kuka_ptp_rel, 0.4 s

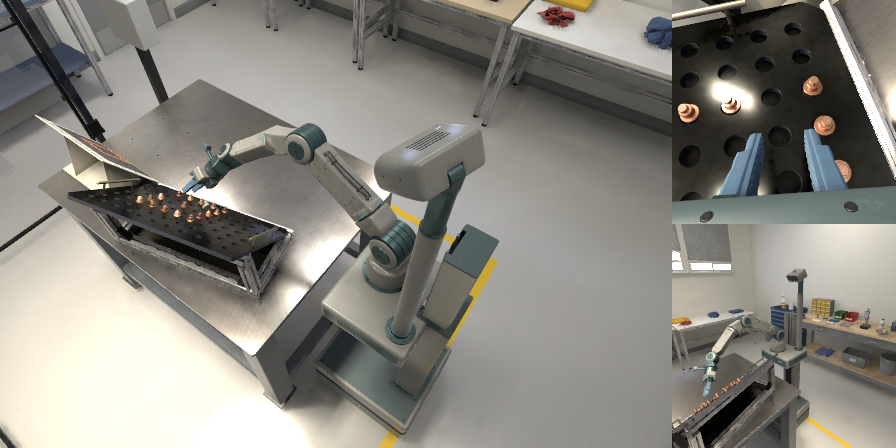R joints 7 55 16 73 59 26 141, 815 151 151, 55 56 -62, 3 -75 -66, 35. Torso joints 590. Base. Camera -199 626 1284, 35 -47 -81, -81 -59 -1

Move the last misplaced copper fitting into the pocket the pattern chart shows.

PTP_REL {A1 1.87, A2 -4.46, A3 6.19, A4 8.17, A5 4.56, A6 -5.57, A7 -6.95}
